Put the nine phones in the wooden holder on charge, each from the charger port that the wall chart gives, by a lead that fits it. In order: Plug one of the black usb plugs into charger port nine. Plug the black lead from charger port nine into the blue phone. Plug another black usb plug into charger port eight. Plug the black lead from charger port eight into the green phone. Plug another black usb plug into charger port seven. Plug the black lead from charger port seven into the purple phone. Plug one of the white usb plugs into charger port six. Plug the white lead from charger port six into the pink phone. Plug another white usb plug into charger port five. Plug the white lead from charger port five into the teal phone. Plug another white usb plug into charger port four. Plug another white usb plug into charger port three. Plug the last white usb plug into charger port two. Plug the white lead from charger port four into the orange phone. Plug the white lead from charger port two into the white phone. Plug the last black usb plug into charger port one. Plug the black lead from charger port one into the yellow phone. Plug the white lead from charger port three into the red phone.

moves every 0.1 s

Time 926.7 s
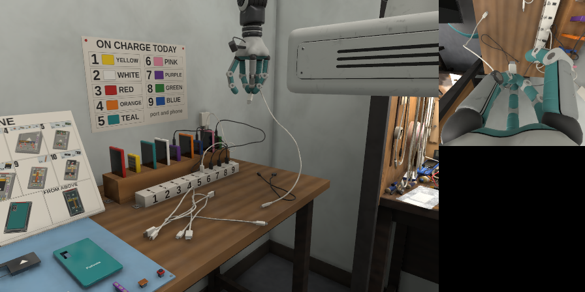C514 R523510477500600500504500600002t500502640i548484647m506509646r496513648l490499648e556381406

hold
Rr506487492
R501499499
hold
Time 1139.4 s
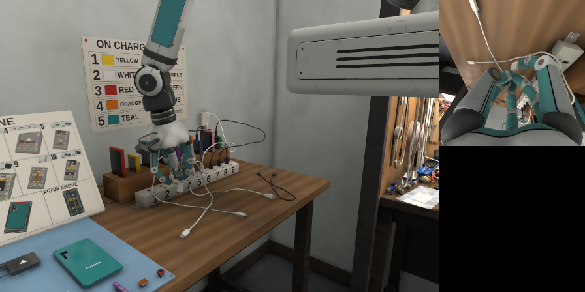C514 R471562433521597514494487599000t500494644i531490647m505505645r494510646l490499647e505414401

R488500519513524498500
R484500523510517499500
R481500528506510500500
R478501530
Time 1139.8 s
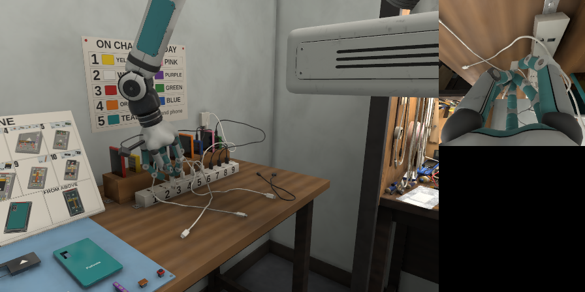C514 R464563443527594521519474594000t500495644i531490647m505505645r494510646l490499647e501421403

R477501529501501500500
R480501525
R485500519
R492499510
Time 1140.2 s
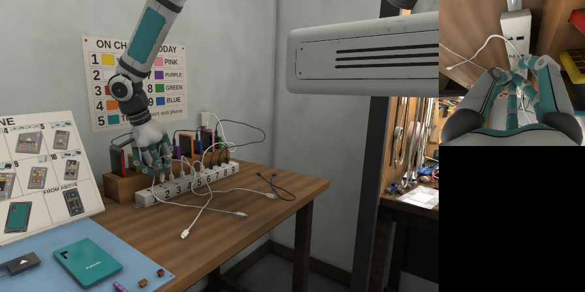C514 R455563454528594521520473594000t500495644i531490647m505505645r494510646l490499647e500430407

hold
R501499500
hold
hold
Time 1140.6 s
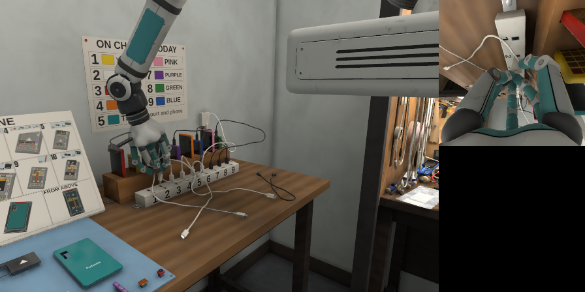C514 R454563454528594521520473594000t500495644i531490647m505505645r494510646l490499647e499431407

hold
hold
R502500501500494500500
R503501502500489500500
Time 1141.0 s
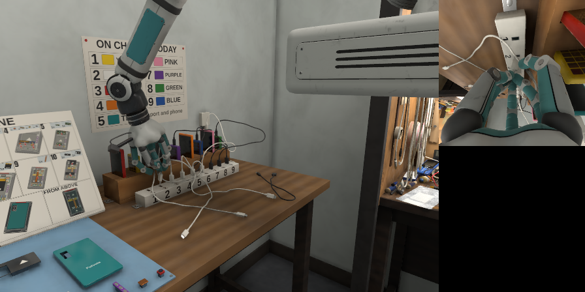C514 R454564455527594522517473595000t500495644i531490647m505505645r494510646l490499647e499431407

R503502502500487501500
R503502502500487501500
R503501503500487500500
R503501503500488500500
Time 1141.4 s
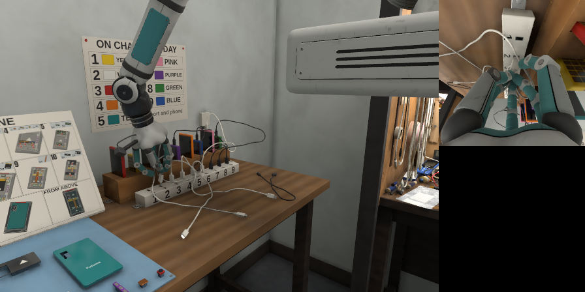C514 R455565456522594527499473596000t500495644i531490647m505505645r494510646l490499647e500429407

R502501502500493500500
R502500500
hold
hold
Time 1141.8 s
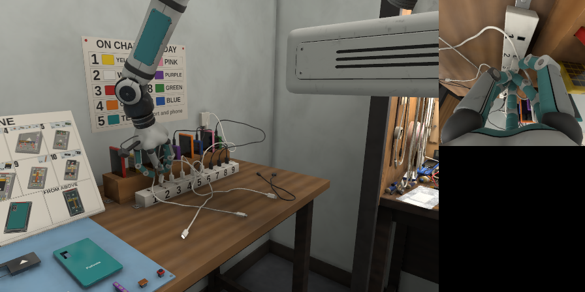C514 R455565456520594528493473596000t500495644i531490647m505505645r494510646l490499647e500428407

hold
hold
hold
hold
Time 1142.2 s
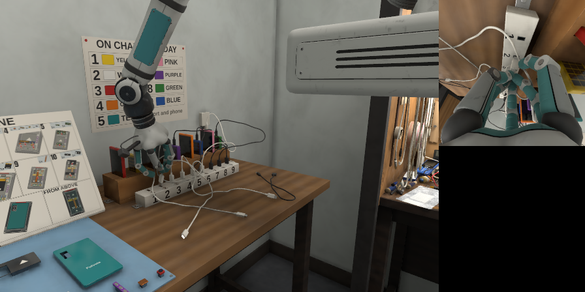C514 R455565456520594528493473596000t500495644i531490647m505505645r494510646l490499647e500428407

hold
hold
hold
hold
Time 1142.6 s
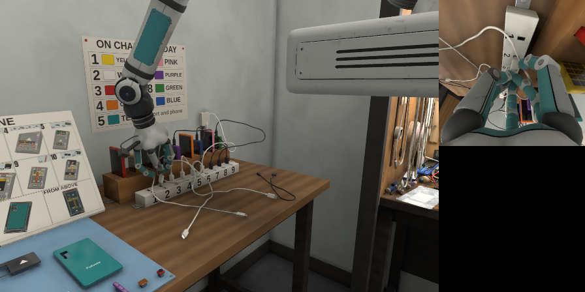C514 R455565456520594528493473596000t500495644i531490647m505505645r494510646l490499647e500428407

hold
R501499499502495497500
R500499499505491494500
R499500498506489493500
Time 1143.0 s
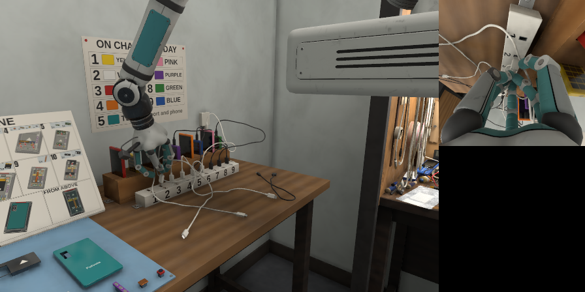C514 R455565456522592532485470594000t500495644i531490647m505505645r494510646l490499647e499429405

R499500498505490494500
R500499498503494496500
hold
hold
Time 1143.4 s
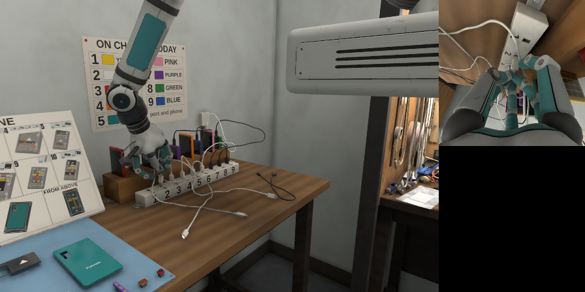C514 R454565455525589539474467591000t500495644i531490647m505505645r494510646l490499647e498431403

R501499501
hold
hold
hold
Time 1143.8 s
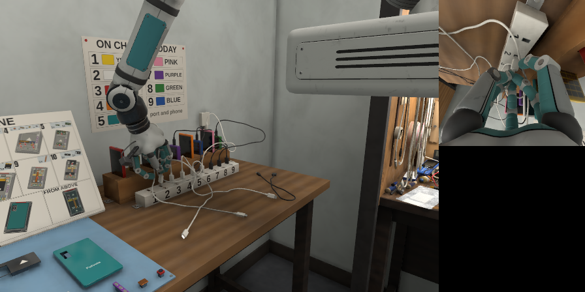C514 R454565456525589539475467591000t500495644i531490647m505505645r494510646l490499647e498431403

R502500501
R503501503
hold
hold
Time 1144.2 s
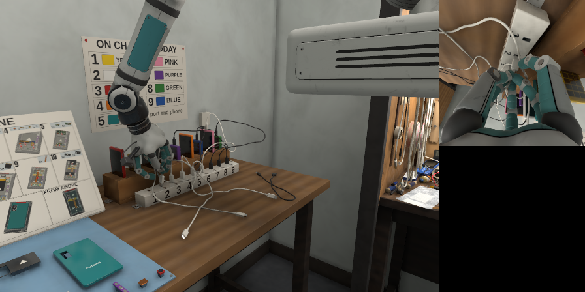C514 R455566456525589539475467591000t500495644i531490647m505505645r494510646l490499647e498431404

hold
hold
hold
hold
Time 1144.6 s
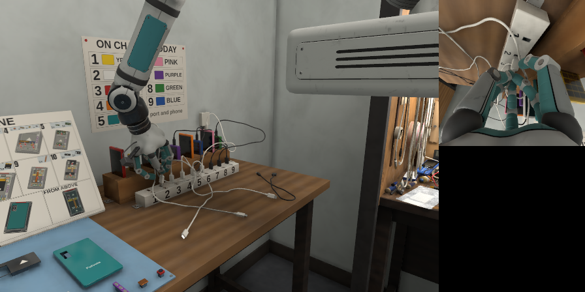C514 R455566456525589539475467591000t500495644i531490647m505505645r494510646l490499647e498431404

hold
R502499499
hold
R501499499
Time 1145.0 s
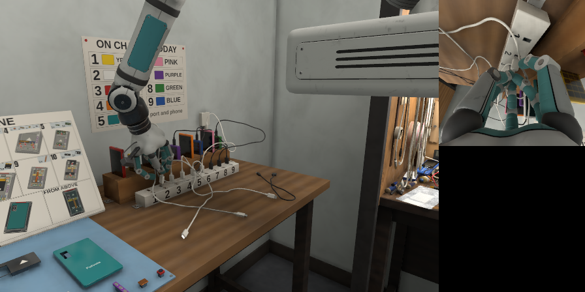C514 R455566456525589539475467591000t500495644i531490647m505505645r494510646l490499647e498431404

hold
R501500500
R502501500
R501502500
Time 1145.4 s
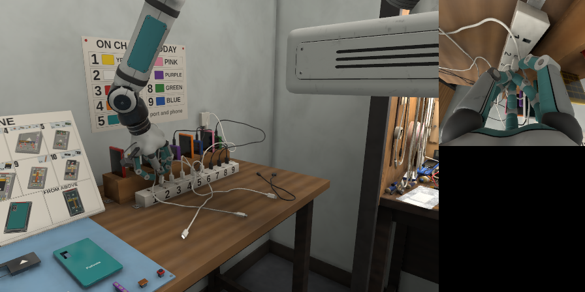C514 R455566456525589539475467591000t500495644i531490647m505505645r494510646l490499647e497431404

R501503500
R500503500
R499504500
R497505499
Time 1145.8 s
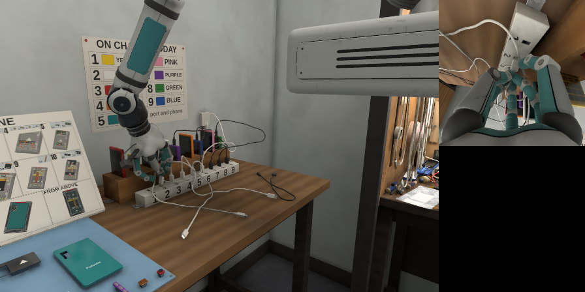C514 R454567456525589539475467591000t500495644i531490647m505505645r494510646l491499647e497433404

R497506499
R499506500
R502506500
R503507500m492490492
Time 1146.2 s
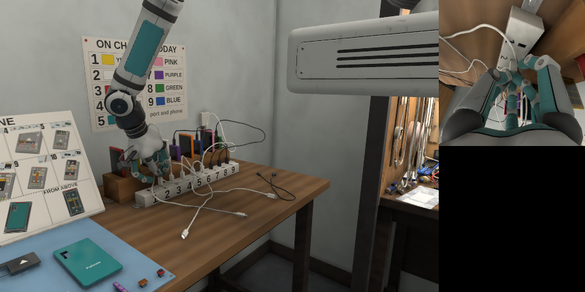C514 R453568456525589539475467591000t500495644i531490647m504506645r494510646l491500647e496434404

R503509499m492489491r507488492
R503509499
R503507500
hold
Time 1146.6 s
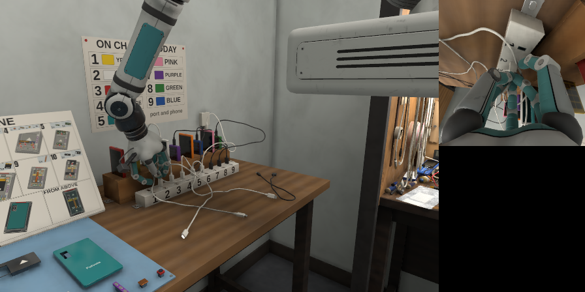C514 R452570456525589539475467591000t500497643i531490647m504506645r495510646l490500647e496436404

hold
R504501500
R504497500
R503496500
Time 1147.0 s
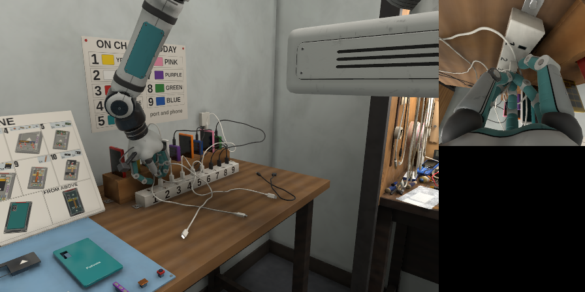C514 R453569456525589539475467591000t500497643i531490647m505506645r494511646l490500647e496435403

R503495500
hold
hold
hold
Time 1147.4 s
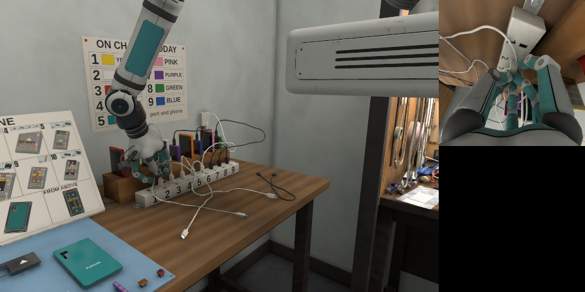C514 R453568456525589539475467591000t500496643i531490647m505506645r495510646l490499647e497434404

Rt500498499m502504500r495503500l496496500
Rt500491499m503506500r495504500l495495501
Rr495504500l494496501
R501498500t500490500m503506500r495506501l494497500
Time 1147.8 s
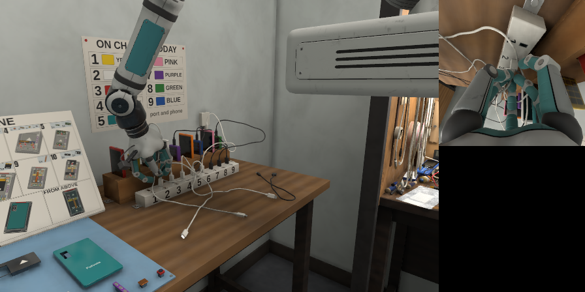C514 R453568456525589539475467591009t500490642i531490647m507510644r491513645l486495648e497434404

Rt500486503m504506500l494498500
Rt500485504m504506501l494498500
Rt500483504m505507502l496499499
Rt500485502m506508502l498499499
